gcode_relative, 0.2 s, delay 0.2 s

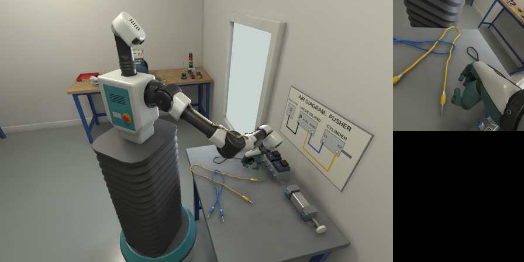R 252 -539 62, -22 -11 -97, 11 98 -14, 10, tips 17 29 106, 17 65 108, 6 43 74, -10 40 66, -21 39 59. Base. Camera -650 -666 892, 74 39 -55, 46 -89 -1

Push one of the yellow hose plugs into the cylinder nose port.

G91 G1 X-14.7 Y-0.5 Z-0.7 A0.1 B0.7 C7.6 S10.3
